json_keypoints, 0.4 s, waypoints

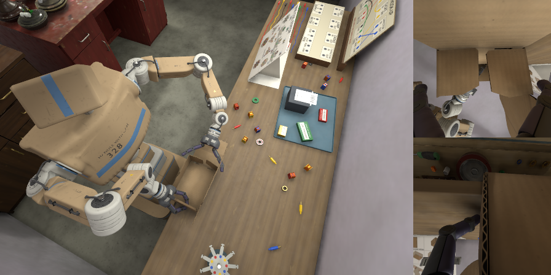R 440 -125 819, 64 0 -77, -1 100 0, 3, tips 0 -9 144, 0 10 145. L 433 70 861, 0 -93 -38, 100 0 0, 126, tips 0 100 127, 0 -102 129. Base. Camera 605 -187 1785, -20 39 -90, 91 41 -3
{"right": {"points": [363.6, -125.8, 911.8, 440.2, -136.8, 819.4, 440.0, -114.0, 819.3], "thumb": [0.0, -9.1, 144.2], "index": [0.0, 10.3, 145.3]}, "left": {"points": [432.8, 181.3, 906.5, 506.2, 70.4, 861.1, 360.1, 69.8, 861.5], "thumb": [0.0, 99.8, 127.2], "index": [0.0, -102.3, 128.6]}, "base": [0.0, 0.0, 0.000]}

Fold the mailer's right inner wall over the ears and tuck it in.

{"right": {"points": [367.3, -125.3, 911.9, 443.4, -135.0, 819.1, 443.2, -115.0, 818.9], "thumb": [0.0, 0.2, 140.3], "index": [0.0, -6.7, 137.8]}, "left": {"points": [435.4, 181.6, 905.0, 508.9, 70.5, 860.8, 363.2, 69.7, 860.6], "thumb": [0.0, 101.5, 126.6], "index": [0.0, -102.6, 128.0]}, "base": [0.1, 0.0, 0.000]}
